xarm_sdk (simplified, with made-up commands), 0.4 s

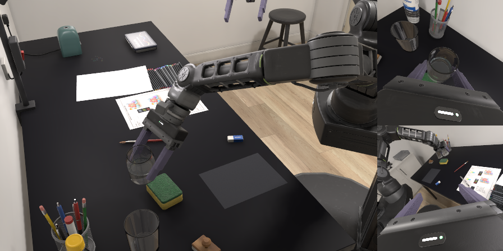R 474 -95 293, -9 84 -54, 99 0 -16, 110. L 551 550 108, 34 55 -77, 90 -43 10, 71. Camera 163 1155 766, 31 -74 -60, -93 -38 -1
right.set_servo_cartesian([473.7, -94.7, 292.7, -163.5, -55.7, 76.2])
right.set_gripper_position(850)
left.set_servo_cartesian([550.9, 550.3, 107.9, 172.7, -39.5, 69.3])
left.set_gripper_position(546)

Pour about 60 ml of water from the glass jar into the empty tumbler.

right.set_servo_cartesian([473.6, -94.8, 292.7, -163.6, -55.8, 76.3])
left.set_servo_cartesian([523.7, 600.1, 109.8, 166.9, -33.4, 82.2])
left.set_gripper_position(470)
